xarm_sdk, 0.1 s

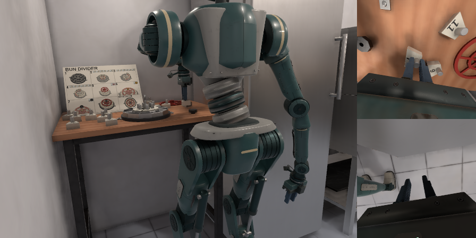R 77 -428 442, 24 2 -97, 7 -100 0, 30. L 527 -59 945, 0 -1 -100, 99 -12 0, 15. Base. Camera -743 468 1131, 91 -35 -22, -36 -93 -4
right.set_servo_cartesian([76.9, -427.7, 442.3, -179.8, -14.1, 4.0])
right.set_gripper_position(234)
left.set_servo_cartesian([526.7, -58.9, 945.0, 179.9, 0.4, 82.9])
left.set_gripper_position(114)
base.move(0.0, 0.0, 0.0)

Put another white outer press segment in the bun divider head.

right.set_servo_cartesian([76.9, -427.7, 442.4, -179.8, -14.1, 4.0])
left.set_servo_cartesian([525.7, -33.2, 986.1, 179.8, 0.4, 62.2])
left.set_gripper_position(68)
base.move(-0.1, 0.0, 0.0)
